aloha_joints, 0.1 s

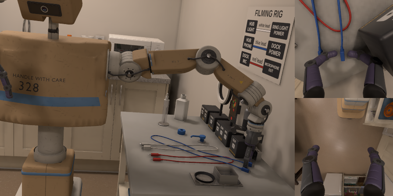R joints 149 -3 -128 74 -73 65 66, 392 -120 296, 0 0 -100, 0 100 0, 126, tips 0 -74 146, 0 74 147. L joints -19 107 -41 58 -39 44 41, 149 764 2, 0 -1 -100, -82 57 -1, 24, tips 0 17 131, 0 -24 135. Torso joints 493. Base. Camera 1208 183 533, -95 15 -26, 12 99 11
[-0.331, 1.871, -0.709, 1.005, -0.672, 0.766, 0.715, 0.19, 0.000, 0.017, 0.131, 0.000, -0.024, 0.135, 2.593, -0.048, -2.229, 1.297, -1.278, 1.136, 1.160, 1.00, 0.000, -0.074, 0.146, 0.000, 0.074, 0.147, 0.493, 0.000, 0.000, 0.000]

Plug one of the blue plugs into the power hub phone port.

[-0.343, 1.865, -0.700, 1.006, -0.670, 0.756, 0.719, 0.19, 0.000, 0.017, 0.130, 0.000, -0.022, 0.135, 2.594, -0.049, -2.229, 1.297, -1.279, 1.137, 1.160, 1.00, 0.000, -0.074, 0.146, 0.000, 0.074, 0.147, 0.493, 0.000, 0.000, 0.000]
